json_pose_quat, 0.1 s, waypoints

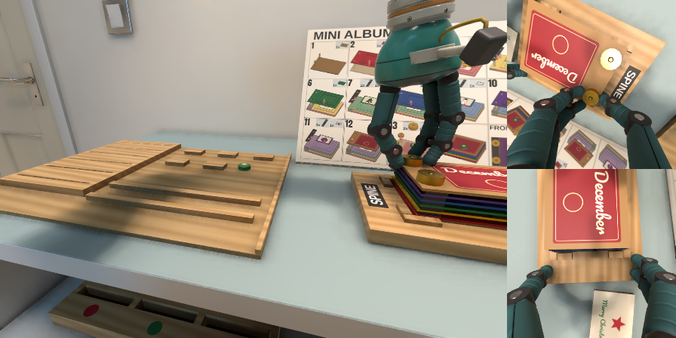R 553 -149 896, -7 37 -93, 97 26 3, 114, tips 0 -66 145, 12 65 147, -12 65 147. L 542 13 932, 12 -16 -98, -58 79 -20, 19, tips 0 19 149, 12 -18 150, -12 -15 150. Base. Head 30 21. Camera 184 47 1019, 81 47 -36, 50 -87 0
{"right": {"position": [0.553, -0.149, 0.896], "rotation": [0.142, -0.595, -0.780, -0.130], "gripper": 0.114, "thumb": [0.000, -0.066, 0.145], "index": [0.012, 0.065, 0.147], "middle": [-0.012, 0.065, 0.147]}, "left": {"position": [0.542, 0.013, 0.932], "rotation": [0.030, -0.308, 0.946, -0.094], "gripper": 0.019, "thumb": [0.000, 0.019, 0.149], "index": [0.012, -0.018, 0.150], "middle": [-0.012, -0.015, 0.150]}, "base": [0.000, 0.000, 0.000], "head": [0.523, 0.365]}

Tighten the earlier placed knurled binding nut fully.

{"right": {"position": [0.553, -0.150, 0.891], "rotation": [0.138, -0.595, -0.780, -0.132], "gripper": 0.112, "thumb": [0.000, -0.064, 0.147], "index": [0.012, 0.066, 0.147], "middle": [-0.012, 0.065, 0.146]}, "left": {"position": [0.542, 0.012, 0.928], "rotation": [0.025, -0.253, 0.962, -0.095], "gripper": 0.003, "thumb": [0.000, -0.013, 0.133], "index": [0.012, 0.010, 0.138], "middle": [-0.012, 0.011, 0.138]}, "base": [0.000, 0.000, 0.001], "head": [0.524, 0.364]}
